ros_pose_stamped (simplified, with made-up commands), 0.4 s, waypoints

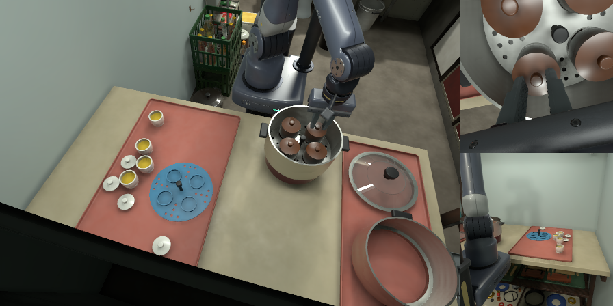R 333 213 165, -1 1 -100, 6 -100 -1, 25. Base. Camera 835 60 738, -50 -12 -86, -25 97 1
pose: {position: {x: 0.3334, y: 0.2130, z: 0.1649}, orientation: {x: -0.999, y: -0.031, z: 0.004, w: 0.003}}
gripper: {position: 0.0246}
base: {forward: 0.0000, left: 0.0000, turn_left: 0.000}

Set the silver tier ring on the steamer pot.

pose: {position: {x: 0.3625, y: 0.2338, z: 0.2009}, orientation: {x: -1.000, y: 0.022, z: 0.003, w: 0.003}}
base: {forward: -0.0001, left: 0.0000, turn_left: 0.000}
